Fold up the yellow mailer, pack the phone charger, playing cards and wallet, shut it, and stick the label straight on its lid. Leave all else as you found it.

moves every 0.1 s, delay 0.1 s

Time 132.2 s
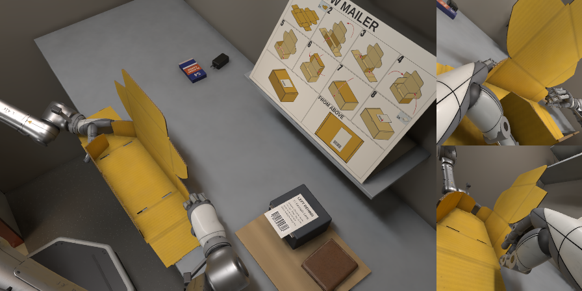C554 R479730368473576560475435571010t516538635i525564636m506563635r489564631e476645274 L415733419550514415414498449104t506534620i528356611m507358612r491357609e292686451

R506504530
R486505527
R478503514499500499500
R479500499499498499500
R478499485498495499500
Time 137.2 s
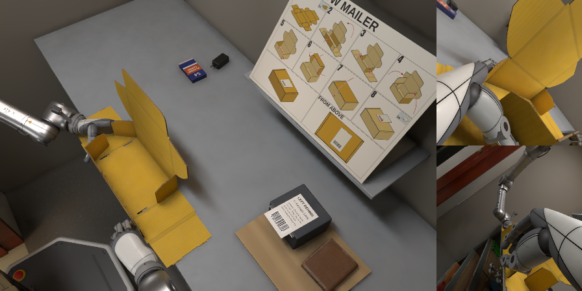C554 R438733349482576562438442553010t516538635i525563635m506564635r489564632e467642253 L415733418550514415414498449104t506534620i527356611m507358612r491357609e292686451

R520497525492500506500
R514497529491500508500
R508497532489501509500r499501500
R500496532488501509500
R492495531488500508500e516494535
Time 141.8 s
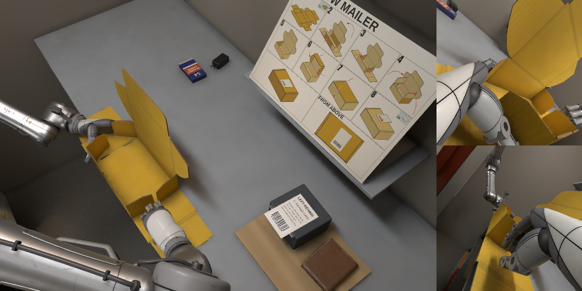C554 R452732352489586550447452570021t516532635i525569636m506569635r488570632e478626265 L415733418550515415414498449104t506534620i527356610m507357612r491357609e292686451

R497510458502510476500t498489499i500511500m500511500r500511500e460510434
R493511465502508477500t498489499i500511500m500511500r500511500e462513449
R490515470502506478500t497482501i500511500m500511500r500511500e467514462
R489517476502504478500t497482500i500508500m500508500r500509500e475515475
R489518481501503480500t499493500i500505500e481517485
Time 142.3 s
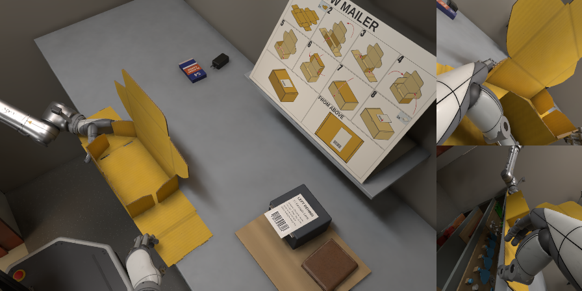C554 R452739333531579552442472577056t513514634i525587636m506587635r489587632e460632239 L415733418550515415414498449104t506534620i527356610m507357612r491357609e292686451

R492521488501501487500t500499500
R497523495500500494500t500503500
R500523500500500497500
R503521503
R507515506
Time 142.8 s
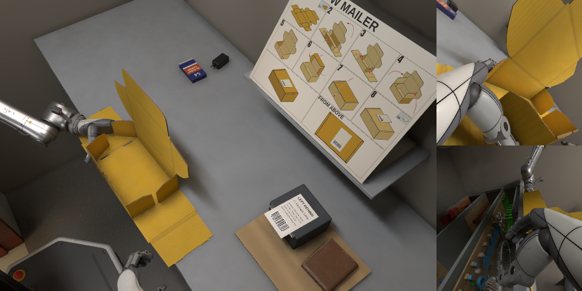C554 R450750328545572552440481578062t512511634i525590636m506590635r489591632e456643240 L415733418550515415414498449104t506534620i527356610m507357612r491357609e292686451

R511507509
R509499507
R503493504
R500486501500501501500
R500481501501501501500
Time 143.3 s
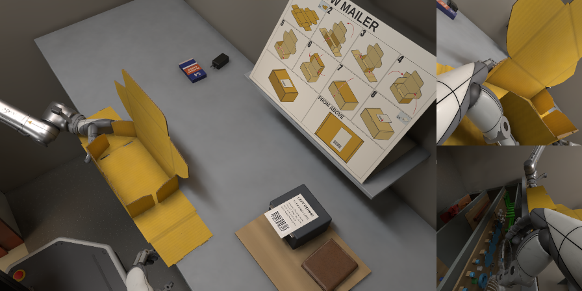C554 R454751331545572552440481578062t512512634i525590636m506590635r489591632e457642241 L415733418550515415414498449104t506534620i527356610m507357612r491357609e292686451

R502479502506498503500
R502479504512494505500
R503475506511490508500
R504471508508486509500
R507469512504484511500e526475522
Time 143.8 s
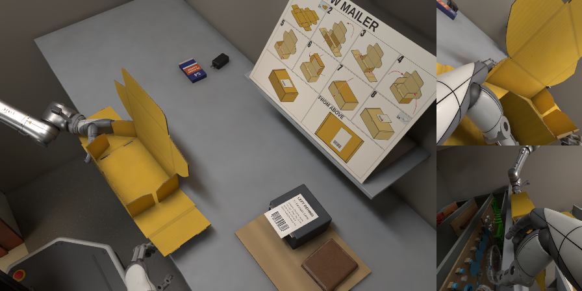C554 R455739334533568565435466568062t512512634i525590636m506590635r490591632e462634243 L415733418551515415414498449104t506534620i527355610m507357612r491357609e292686451

R509468515500483512500r499500499e529472528
R510468520497483515500r498500499
R510471524496485517500
R509474526495489519500 Lt501494504
R508477528494494520500 Lt501493505
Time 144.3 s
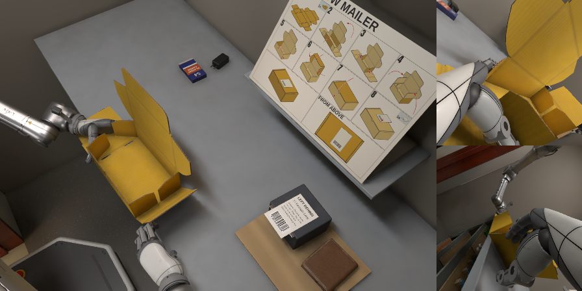C554 R458723343496573568429450550062t512512634i525590636m506589635r488590631e476622259 L415733418551515415414498448104t506532621i527355609m507357611r491356608e292686450

R507480530493497520500m500501500r500500501 Lt501493505
R506482531493499520500r501500501e512501527
R505485531493500521500e510506527
R503488531493500520500
R500490529496500514500m500502500
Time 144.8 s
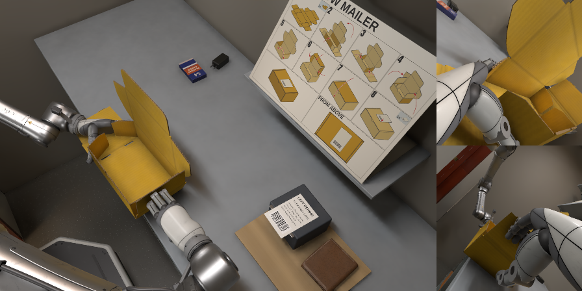C554 R460714358464574558450433555062t512512634i525590636m507589635r489591632e482622274 L415733418551515415414498449104t506530624i527355609m507356611r491356608e292686451

R496493525500500507500
R493495522502500503500
R491497520503500502500
R489500519503500502500m500499500
R488502518
